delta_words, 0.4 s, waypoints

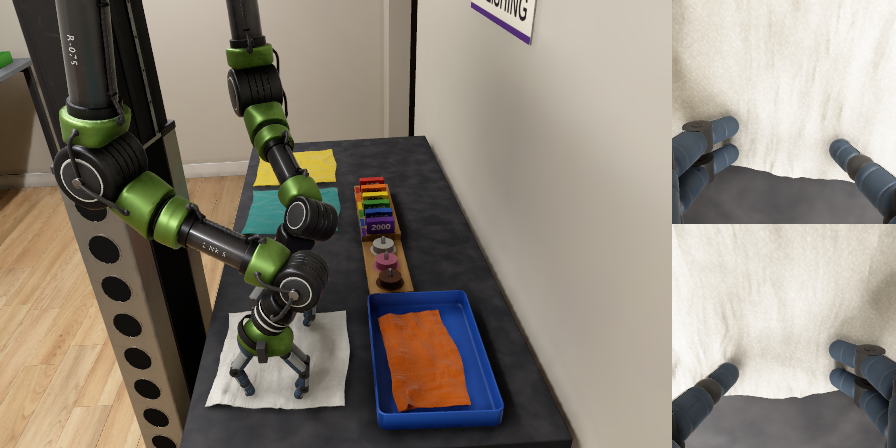R -140 715 675, 2 100 0, 100 -2 -1, 68, tips 0 -43 145, 12 42 147, -12 42 146. L -135 716 862, 2 100 0, -100 2 1, 68, tips 0 44 145, 12 -42 147, -12 -42 146. Base. Camera 737, -2 50 86, 100 5 0

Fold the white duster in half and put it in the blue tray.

R down 7t500499501i500500500m500501500 L down 9 open 1t500500500i500500500m500500499 B500500500
